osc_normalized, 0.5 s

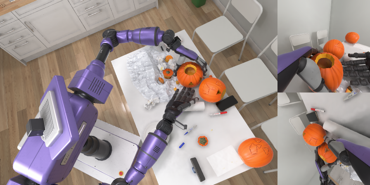R 628 646 211, -5 89 45, 18 45 -87, 46, tips 97 182 130, 44 245 177, 8 263 185, -28 241 183, -68 210 155. L 599 804 86, 20 -55 -81, -94 -34 0, 168, tips 22 20 213, 38 -201 206, 7 -200 208, -22 -193 207, -48 -187 176. Camera 754 65 1489, -30 30 -91, 90 40 -17

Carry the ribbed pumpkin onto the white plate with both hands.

[0.000, 0.000, 0.000, 0.000, 0.000, 0.000, 0.58, 0.000, 0.000, 0.000, -0.008, -0.091, 0.089, 0.000, 0.000, 0.000, 0.011, -0.105, 0.076, 0.000, 0.000, 0.000, 0.000, 0.000, 0.000, 0.000, 0.000, 0.000, -1.00, 0.009, 0.000, 0.001, 0.000, 0.000, 0.000, -0.008, 0.000, 0.000, 0.000, 0.000, 0.000, 0.000, 0.000, 0.000]
